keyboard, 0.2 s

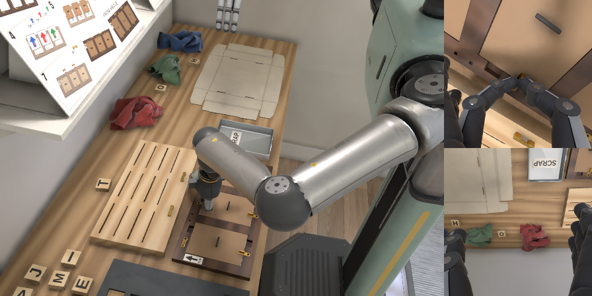R 67 555 1195, 0 100 0, -15 0 -99, 126, tips 0 -75 145, 23 74 147, 0 74 147, -23 74 147. L 19 928 762, -5 98 21, 24 21 -95, 0, tips 0 9 144, 23 -85 142, 0 -7 147, -23 -81 143. Base. Camera 963, 5 68 73, 100 -8 0

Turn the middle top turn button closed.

L> r2 s2 thumb 0 -2 -2 index 0 3 1 middle 0 1 -1 ring 0 1 1
